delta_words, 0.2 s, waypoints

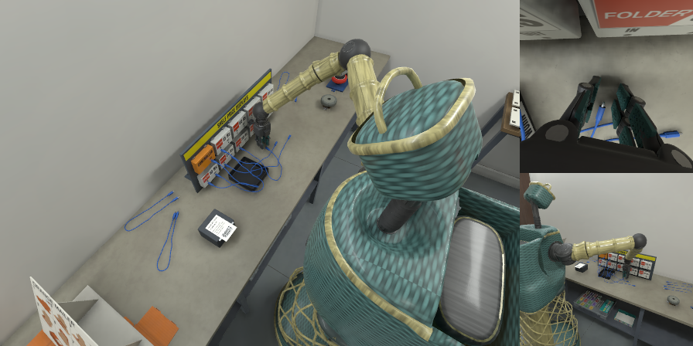R -25 1087 1011, 1 100 0, 78 -1 62, 31. Base. Camera 1912, -3 81 59, 100 4 0

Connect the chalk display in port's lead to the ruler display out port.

R right 5 up 15 near 5 tipaway 0 open 3 B500500500
